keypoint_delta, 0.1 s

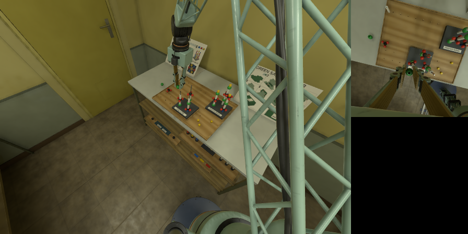R 23 552 689, -1 100 0, 79 1 -62, 26. Base. Camera 784, 0 80 60, 100 0 0

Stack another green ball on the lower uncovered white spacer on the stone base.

R513507496508501495500499501 B500500500
